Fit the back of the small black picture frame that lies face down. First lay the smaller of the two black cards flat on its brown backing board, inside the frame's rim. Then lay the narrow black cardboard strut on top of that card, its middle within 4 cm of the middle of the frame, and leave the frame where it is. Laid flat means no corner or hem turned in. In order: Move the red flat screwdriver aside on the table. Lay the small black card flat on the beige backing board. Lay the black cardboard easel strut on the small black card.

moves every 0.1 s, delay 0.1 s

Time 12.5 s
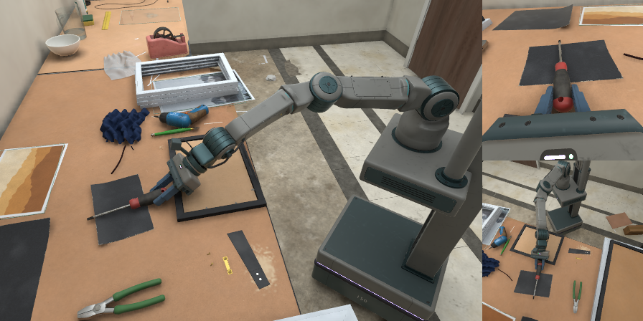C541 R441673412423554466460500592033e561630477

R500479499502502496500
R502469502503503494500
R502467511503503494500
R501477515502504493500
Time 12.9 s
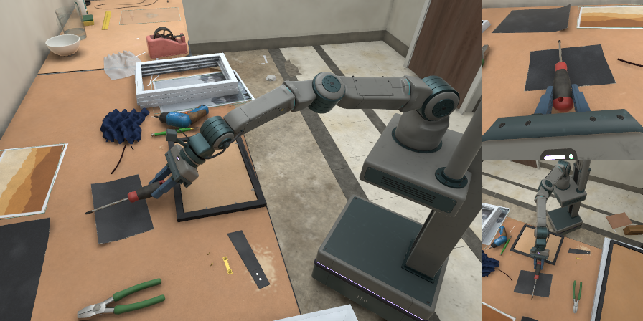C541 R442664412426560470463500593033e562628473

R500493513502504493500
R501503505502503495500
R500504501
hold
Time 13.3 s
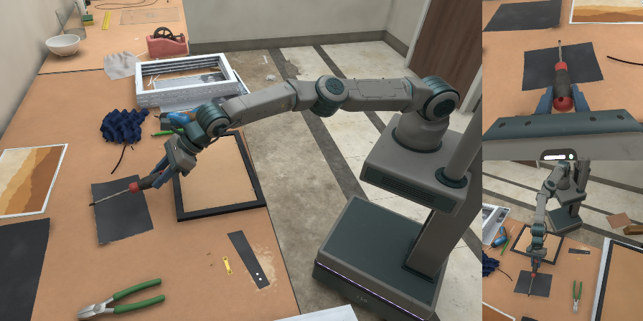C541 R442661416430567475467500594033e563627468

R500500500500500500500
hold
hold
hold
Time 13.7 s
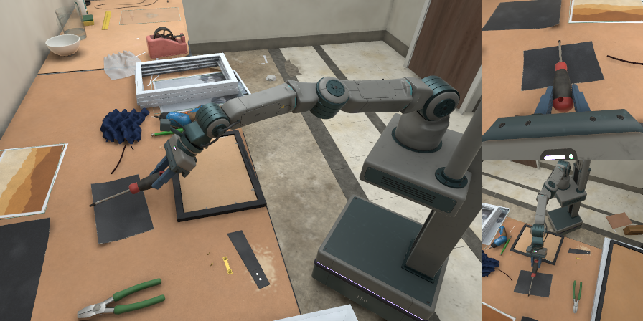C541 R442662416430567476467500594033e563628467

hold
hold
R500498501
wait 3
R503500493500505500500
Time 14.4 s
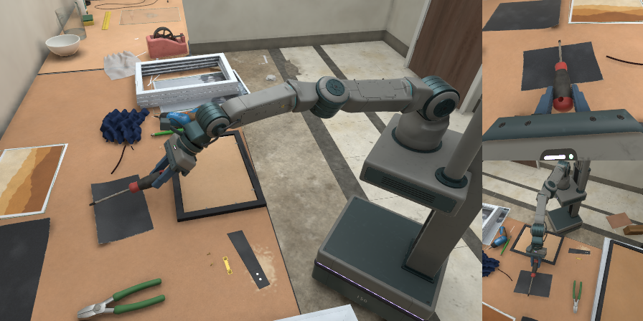C541 R442661417430567476467500594033e563628467

R505501488500509500500
R505506489500507500500
R502512496500503501500
R500514501
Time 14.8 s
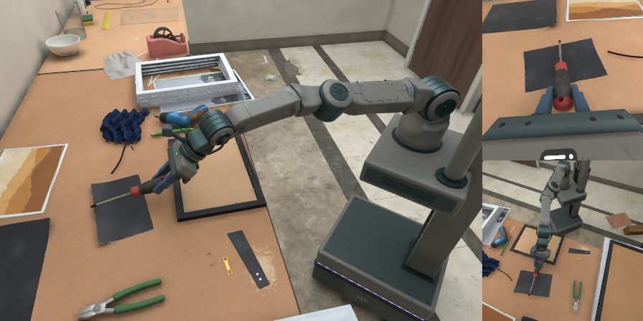C541 R443663413428567482476500597033e564628463

R502512500500500500500
R510505502500500499500
R520500505
R527497509501500499500
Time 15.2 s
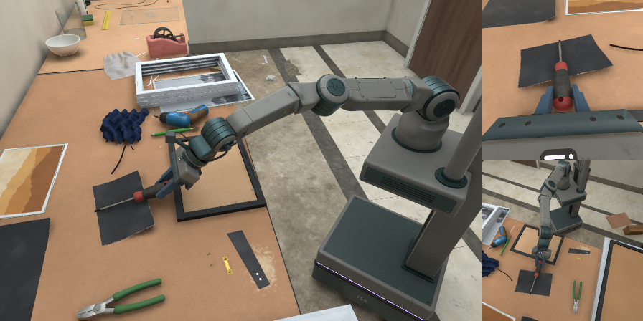C541 R446667413428567482476500597033e563627468

R528498508501500498500
R527498507500500497500
R527497507
R527496508501500497500
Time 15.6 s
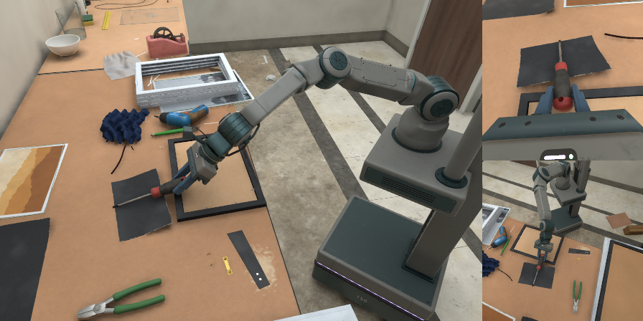C541 R457666417430569483476500597033e564612481

R526495507501500496500
R525494507501500495500
R523490506501499496500
R515479504501499497500
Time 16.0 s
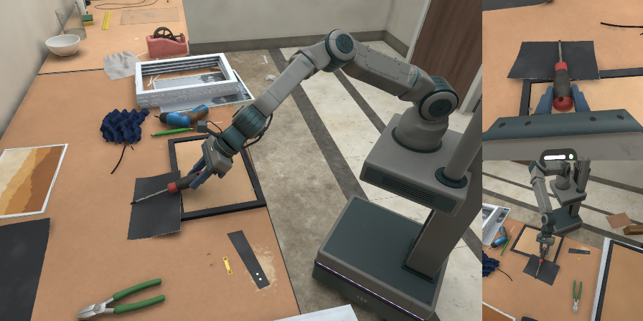C541 R467664419433573483476500597033e568603488

R506470501
R501477500
R500490500
hold
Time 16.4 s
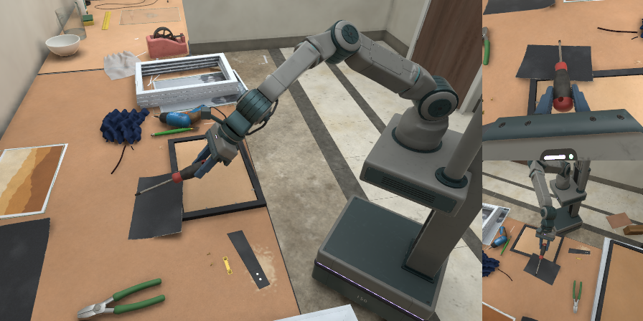C541 R470655420435574483475500597033e570597490

R499499500
hold
hold
hold
hold
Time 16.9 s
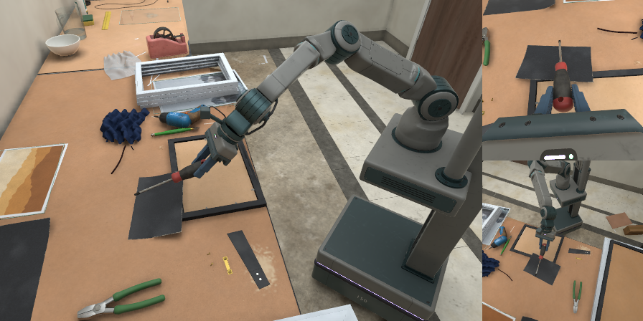C541 R470655420435574483475500597033e570597490

R498498487499500503500
R496497472499500505500
R494499460499500506500
R493502456499500506500
R492504454498500507500
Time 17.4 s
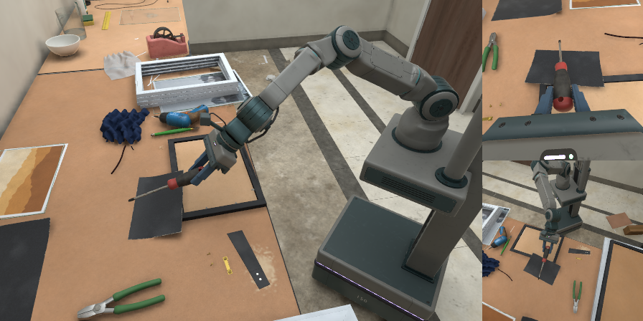C541 R468655410431571483475500597033e569600483

R492507453498500507500
R491509453498500506500
R491511454498500506500
R491515454498500507500
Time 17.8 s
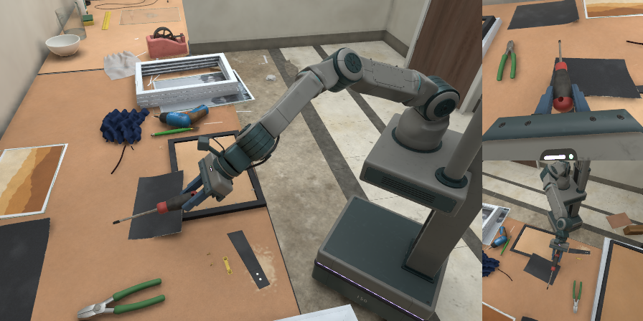C541 R465657391426564481476500597033e568609466

R492519456498500507500
R493523463499499507500
R494525473499499506500
R496521486499500504500
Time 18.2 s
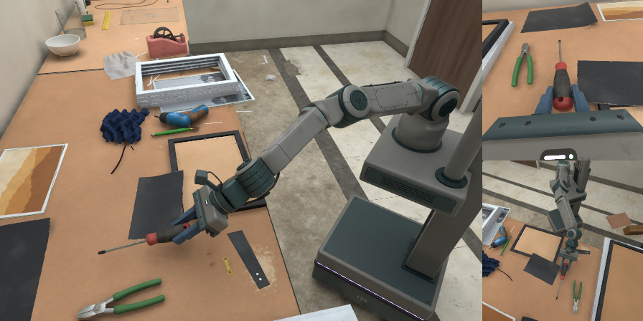C541 R461665373421557480475500597033e571626446

R498516494
R500507499
R500502500
hold
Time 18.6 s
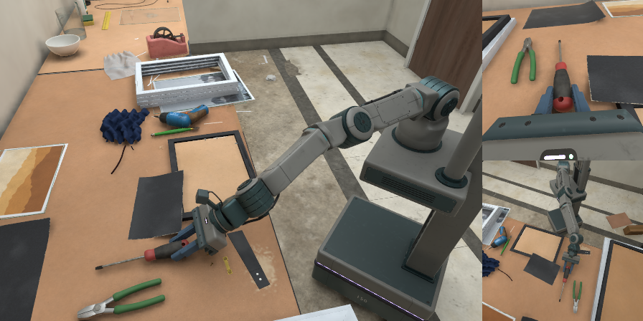C541 R460672369419554479475500597033e574635440

hold
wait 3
R501499499
hold
hold
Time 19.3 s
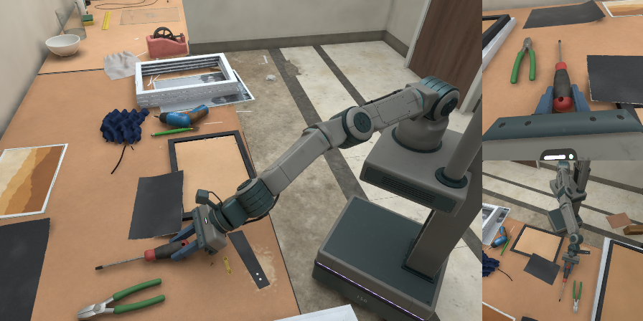C541 R460672369419554479475500597033e574635440

hold
R500500500500500500523
hold
R500500500
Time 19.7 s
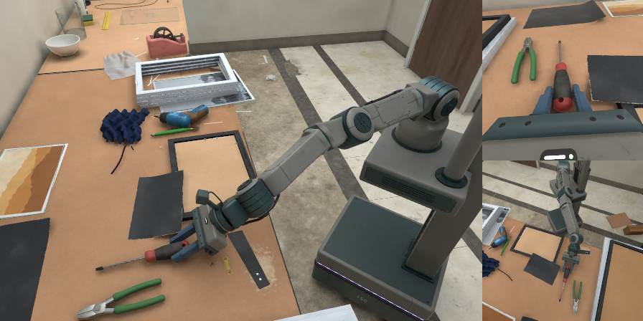C541 R460672369419554479475500597052e574635439

hold
R501497500
R506484501
R510471506
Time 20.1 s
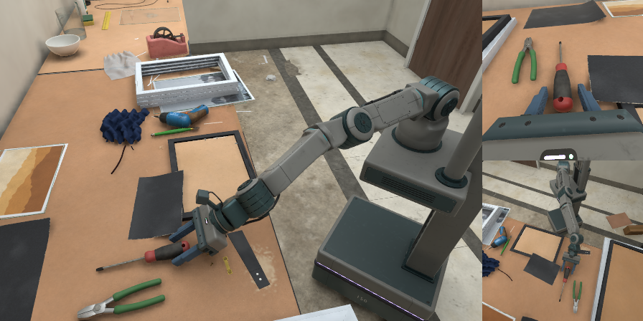C541 R460672369419554479475500597056e574635439

R505469518500500498500
R498479529501500495500
R492489539502501493500
R491492545502501493500
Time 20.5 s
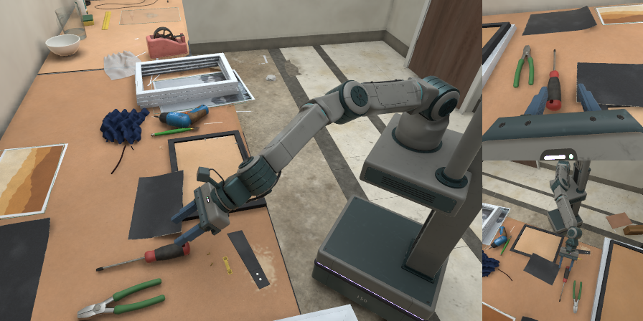C541 R462661377421558480475500597056e571621449

R491495549501501493500
R491497549501500493500
R491500549502500493500
R491500548502501493500
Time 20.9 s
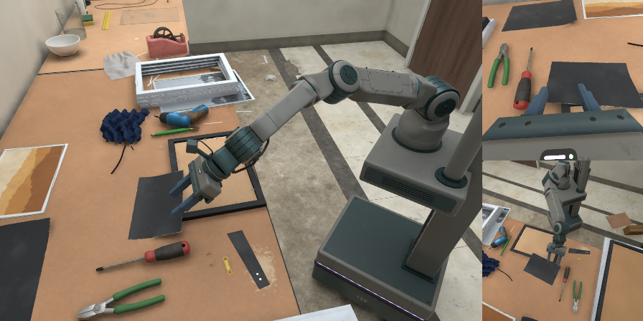C541 R458659397427566482476500597056e567615464

R491502548502501493500
R491504547502501493500
R492506540502500493500
R494508530501500493500
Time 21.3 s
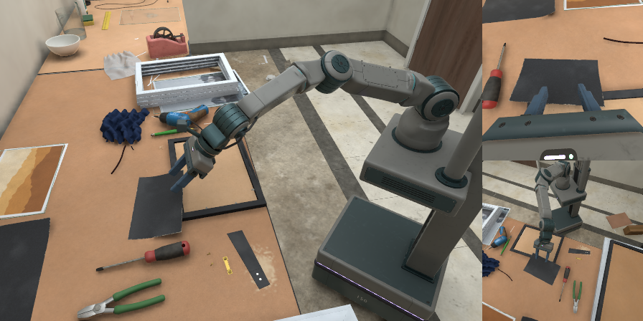C541 R454661417433573485478500597056e564613477

R497506516
hold
hold
hold
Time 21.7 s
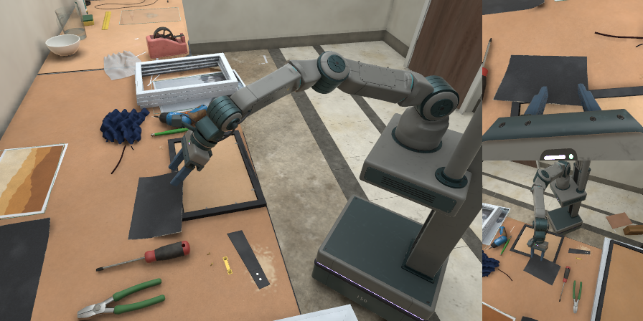C541 R453663423437576485477500597056e563615480

R500511502
R500521503
R499522502
R501514501
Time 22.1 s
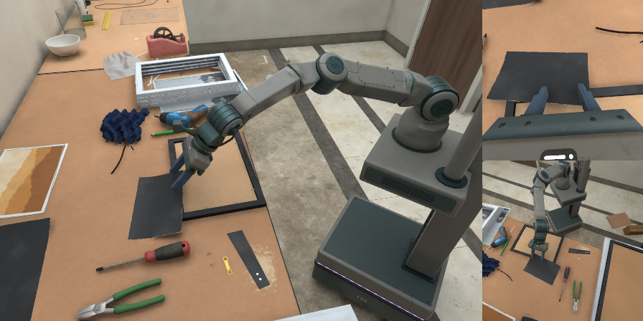C541 R453668423437576485477500597056e563617481

R507506501
R513502504501501499500
R515503508501501498500
R515504511501500497500
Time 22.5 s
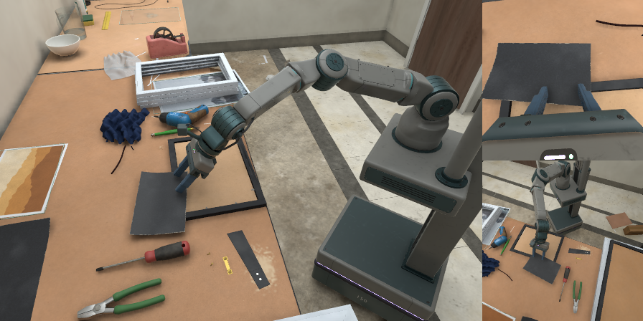C541 R456670424437577486478500598056e563615484

R514504514501500496500
R515504514501500495500
R519503520501498495500
R524502527501496496500
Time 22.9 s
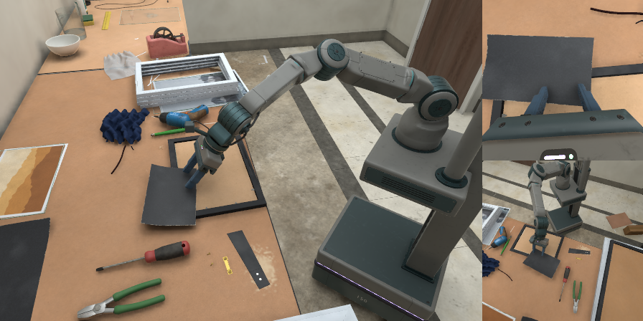C541 R463671429441580487478499597056e564610490

R527502532501495496500
R527501532501495495500
R527501531501495495500
R527501532501495495500
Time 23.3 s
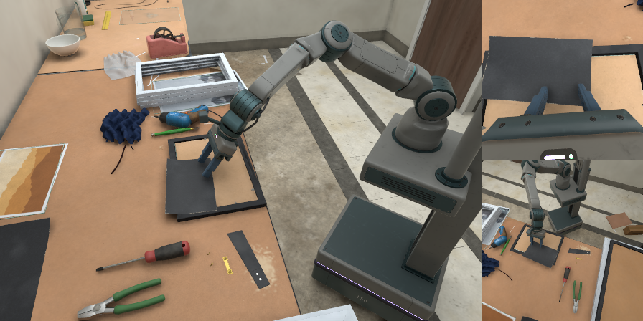C541 R473672442446583484471500596056e569603505

R527501531501495495500
R525501530501495495500
R518501521501497497500
R510498512
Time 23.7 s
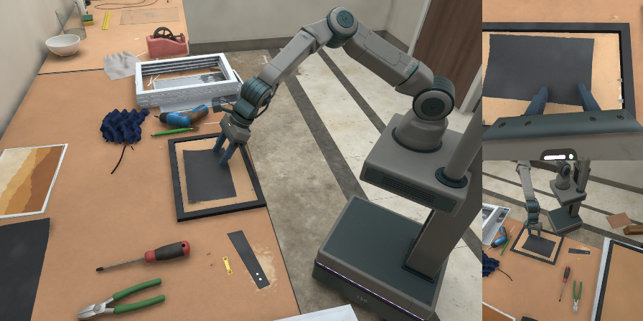C541 R484672454453586482465500594055e575597518

R504485504
R501472502
R500476500
R500490499
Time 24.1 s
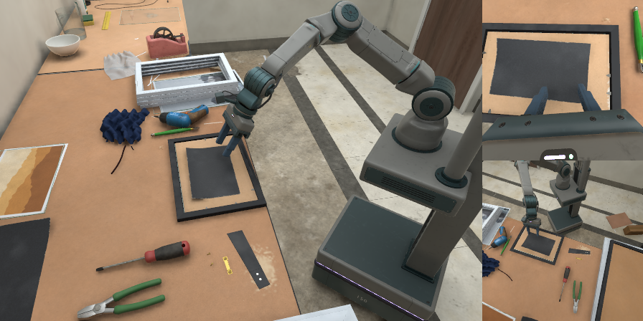C541 R486665456453586482465500594056e579594521

hold
hold
R503496489498492501497
R505492477496485502500
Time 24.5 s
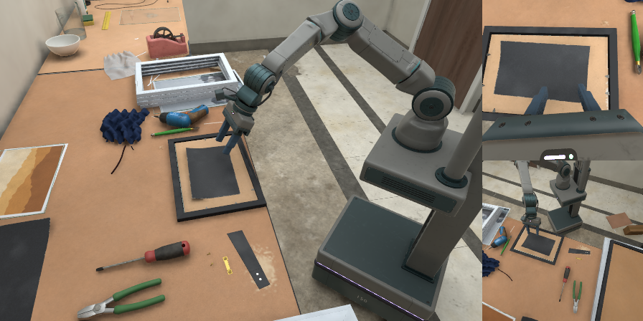C541 R486664456453586482464500593056e579593521

R508492467495481502500
R509493461495481502500
R510496457495481502500
R510496457495481502500
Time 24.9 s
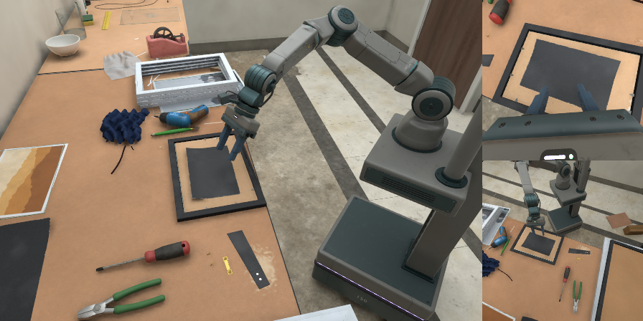C541 R489661441458583464441504580053e577598523

R510497458495481502500
R511497458495481502500
R511498458495481503500
R511499458495481503500
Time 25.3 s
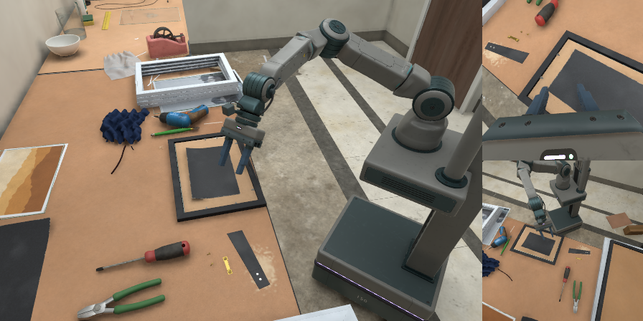C541 R493660424468579449421507561053e571606520

R510499458495481502500
R510499458495481502500
R511499458495481502500
R511500458495481502500
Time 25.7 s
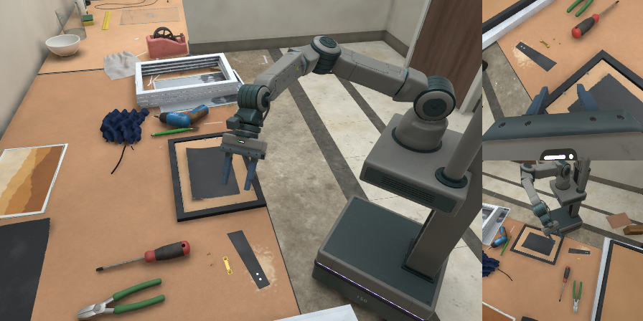C541 R497659406481575436407507536053e565617513

R511500458495481502500
R510501458495481502500
R510501459495481503500
R510501459495481503500
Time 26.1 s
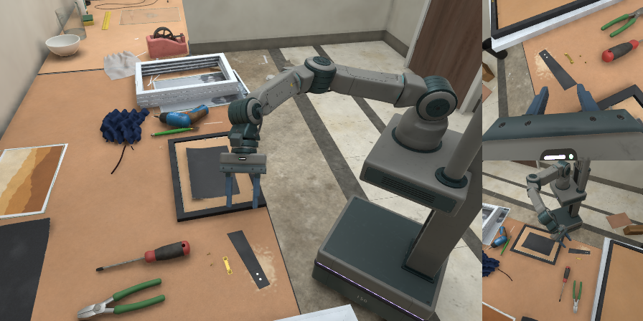C541 R501659389498570428401506509053e561627499

R510502459495481502500
R510503460495481502500
R509506466495481502500
R507507475496483503500
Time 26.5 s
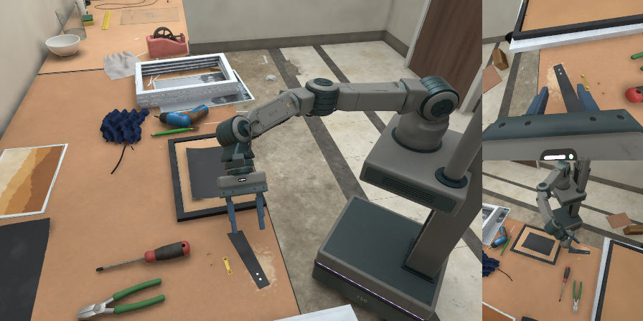C541 R505661372516565426402503481053e560634477

R504505487497489502500
hold
hold
R499500501
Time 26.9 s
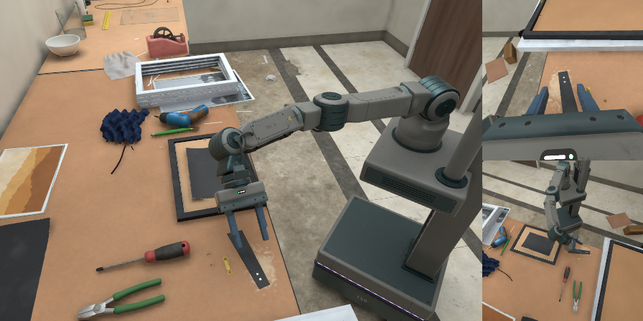C541 R507662367525563426405500468053e564636460

hold
hold
R499496501502508499460
R498494501504515498460
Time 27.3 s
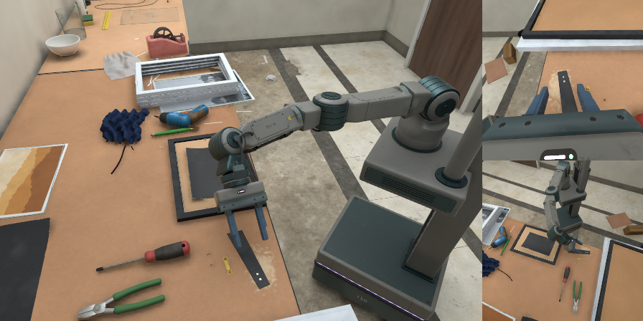C541 R507663367524563426405500469053e564636461

R497493505505519498460
R496494506505519498483
R495496508504519499500
R494497508504519499500
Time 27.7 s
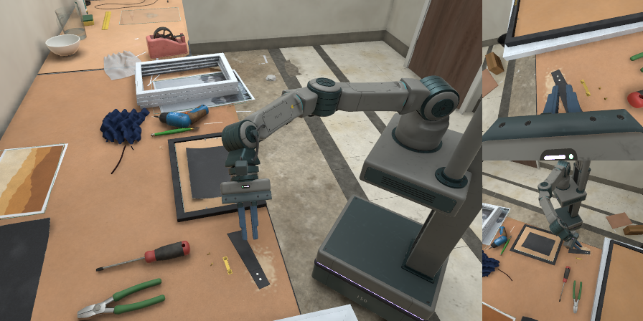C541 R505660369506568427400504495013e561632475

R494498508505519498500
R494498508505519498500
R493499509505519498500
R493501509505519498500
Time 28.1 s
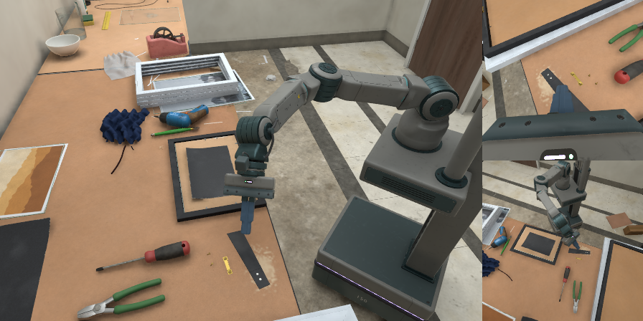C541 R502659372488572432403506523000e561624482

R493501509505519498500
R494501509505520498500
R494501509505520498500
R494503508505519499500
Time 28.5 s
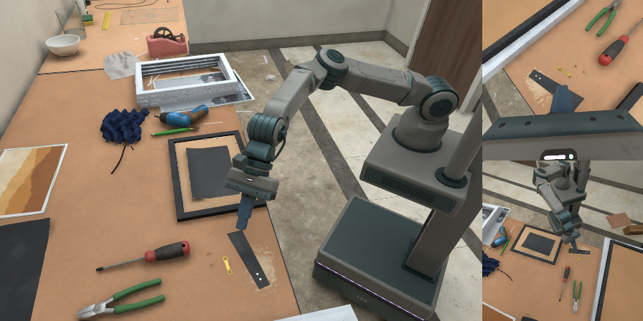C541 R500660376473577443413506549000e563614483

R494504509505519499500
R494504509505519498500
R495505508505519498500
R496507507505519498500
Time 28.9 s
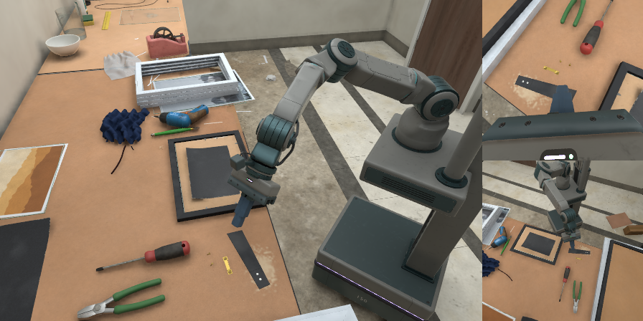C541 R497661379461581457430504571000e567606479

R497506505505519498500
R498505503504518498500
R499503501503512499500
hold
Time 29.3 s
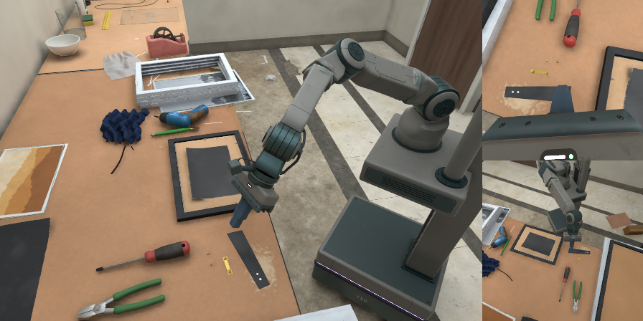C541 R496664381454585473450501587000e570602471

hold
hold
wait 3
R501501501
hold
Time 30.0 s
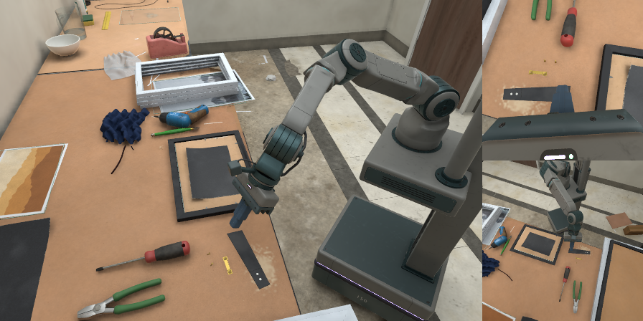C541 R496664381454585475452500588000e570602469

hold
hold
R499514500
R498527501
R498528501
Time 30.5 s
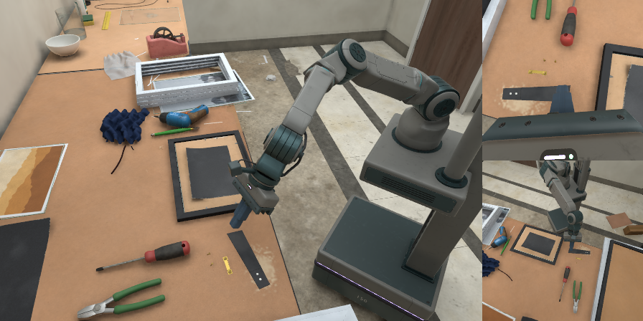C541 R496666381454585474452500588000e570603470

R500516501
R504507502500503500500
R506503503500507500500
R510502505500510500500
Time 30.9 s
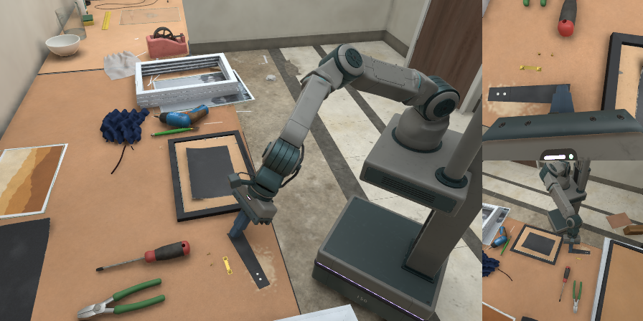C541 R496674382454585475452500588000e569605469

R512502506500512500500
R514502506501514500500e506491495
R514502506501514499500e506492493
R512502504500512499500e506493493
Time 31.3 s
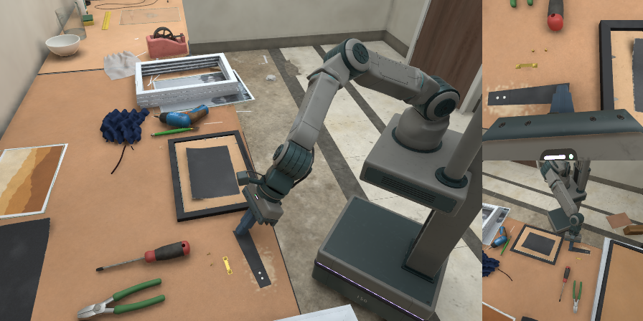C541 R500674384449584483468500595000e571601468

R509499503500509499500e505494495
R506483502
R502466501
R501470500
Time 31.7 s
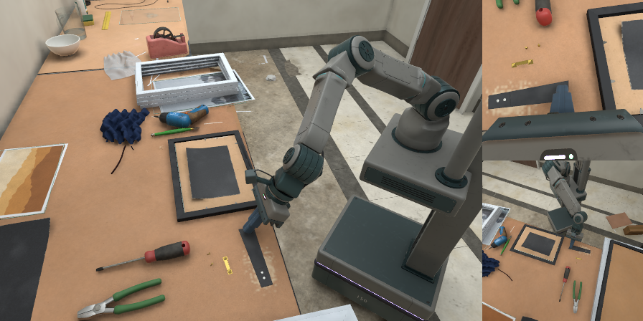C541 R504672385448585489480500598000e574597466

R500488500
hold
hold
R501499496500493501540
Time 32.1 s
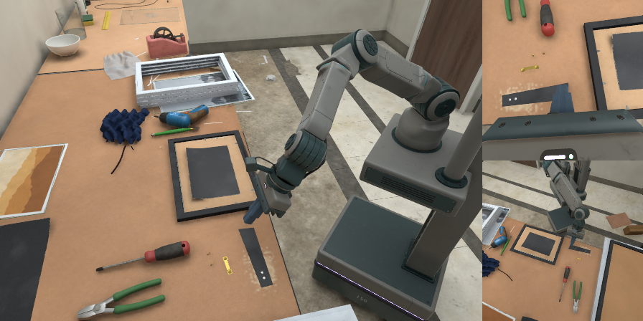C541 R504664385448585489480500598000e575595467

R502498492500485501540
R502498490499481501540
R502498490499481500526
R503499489499481500500
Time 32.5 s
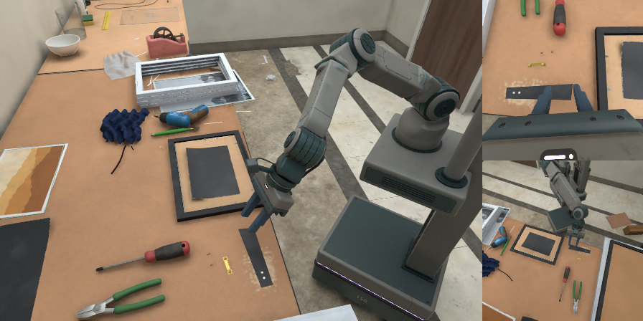C541 R504664382450584481464500593040e574595469

R503499489499481500500
R503500490498481501500
R502501490499481501500
R503501490499481500500
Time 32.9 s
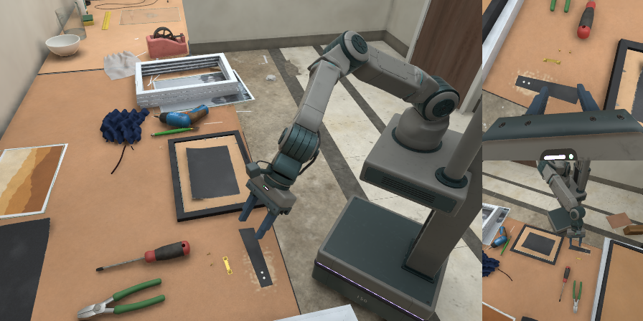C541 R505663378457584467440501580053e571599474

R503502489499481500500
R503502490499481500500
R503503491499481501500
R502504491498481501500
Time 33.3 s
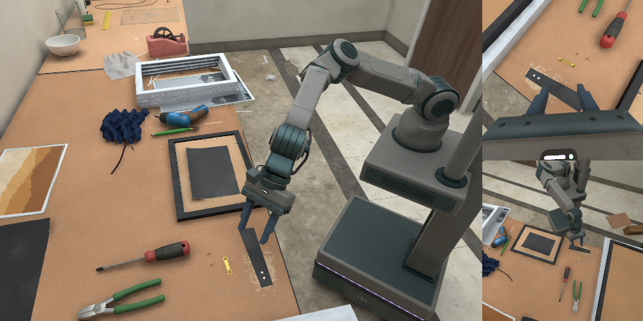C541 R506664373467583456421501561053e567606476

R503505491498480500500
R502506492499481500500
R503507493499481501500
R503508494499481501500
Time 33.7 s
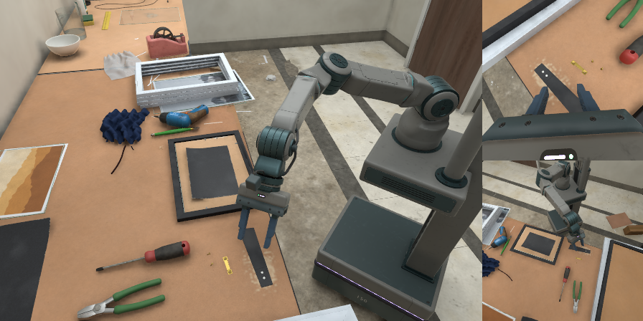C541 R507666370480582447407502537053e564615477

R502509496499481501500
R502509497499481500500
R502509497499481500500
R501509498499481501500
